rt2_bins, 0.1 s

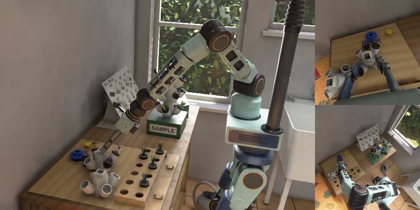R 584 271 132, 57 0 -82, 0 -100 0, 54. Base. Camera 131 1395 790, 20 -91 -36, -97 -23 5

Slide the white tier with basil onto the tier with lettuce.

0 131 128 124 127 128 128 156 128 128 128
